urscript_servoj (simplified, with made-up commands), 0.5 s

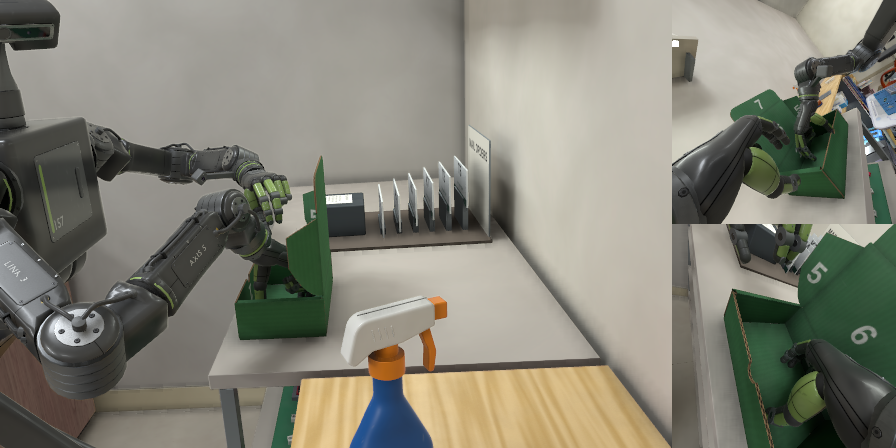R joints 56 34 -59 112 53 -74 23, 463 -45 837, 1 0 -100, 72 70 1, 72, tips 15 4 124, 24 90 125, 6 91 125, -10 40 66, -22 39 59. L joints 41 66 -46 124 104 -26 -32, 428 108 938, 29 -55 -78, -35 70 -62, 47, tips 15 -16 125, 24 -78 125, 6 -78 125, -10 -40 66, -21 -39 59. Torso joints 330. Base. Camera 606 -1010 1272, -4 96 -29, 100 3 -7
right: servoj([0.9772, 0.5847, -1.0319, 1.9585, 0.9172, -1.2964, 0.3935])
right: rq_move(64)
right: set_thumb([0.015, 0.004, 0.124])
right: set_index([0.024, 0.090, 0.125])
right: set_middle([0.006, 0.091, 0.125])
right: set_ring([-0.010, 0.040, 0.066])
right: set_little([-0.022, 0.039, 0.059])
left: servoj([0.7201, 1.1488, -0.8027, 2.1562, 1.8236, -0.4582, -0.5589])
left: rq_move(130)
left: set_thumb([0.015, -0.016, 0.125])
left: set_index([0.024, -0.078, 0.125])
left: set_middle([0.006, -0.078, 0.125])
left: set_ring([-0.010, -0.040, 0.066])
left: set_little([-0.021, -0.039, 0.059])
set_torso([0.330])
set_base([0.000, 0.000, 0.0000])

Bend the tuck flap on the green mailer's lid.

right: servoj([0.9574, 0.5828, -1.0471, 1.9388, 0.9112, -1.2817, 0.3828])
right: rq_move(56)
right: set_thumb([0.015, 0.006, 0.125])
right: set_middle([0.007, 0.101, 0.126])
right: set_little([-0.021, 0.039, 0.059])
left: servoj([0.9918, 1.0436, -0.8478, 2.1021, 1.7098, -0.5913, -0.2869])
left: rq_move(176)
left: set_thumb([0.015, -0.025, 0.124])
left: set_index([0.024, -0.070, 0.125])
left: set_middle([0.006, -0.071, 0.125])
set_base([0.000, 0.000, -0.0001])
